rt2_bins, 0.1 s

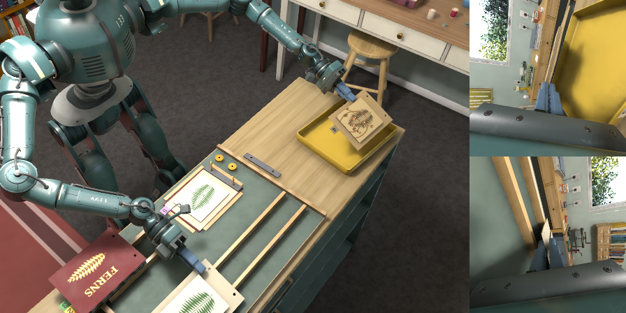R 700 -253 68, 94 1 -34, 34 0 94, 8. L 690 486 122, 93 -11 -34, -34 3 -94, 2. Base. Camera 1084 -568 1085, -42 49 -76, 76 64 0

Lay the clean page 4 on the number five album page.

0 128 128 128 128 128 128 244 128 128 116 128 128 128 245 128 128 128
